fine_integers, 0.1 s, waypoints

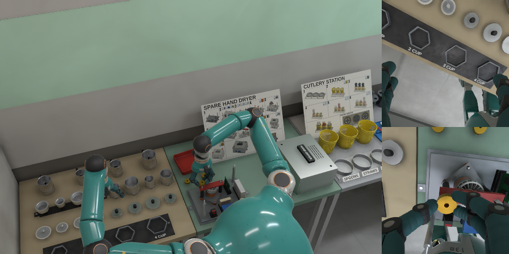R 371 -76 995, 0 -1 -100, -25 -97 1, 18, tips 0 -18 145, 12 16 147, -12 18 146. L 484 328 1085, 0 0 -100, 0 -100 0, 126, tips 0 75 145, 12 -74 147, -12 -74 147. Base. Camera -430 704 2346, 55 -49 -68, -67 -74 -1
37147,-7613,99485,31082,-3935,57,1814,0,-1818,14545,1151,1643,14689,-1152,1768,14611,48433,32794,108523,31412,9,1,12610,0,7514,14545,1152,-7404,14655,-1151,-7405,14655,0,0,0

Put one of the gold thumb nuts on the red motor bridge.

37186,-7706,98524,31083,-3951,44,309,0,-948,14308,1152,856,14472,-1152,1174,14414,48503,32852,108571,31413,6,1,12610,0,7514,14545,1152,-7404,14655,-1151,-7405,14655,49,23,1
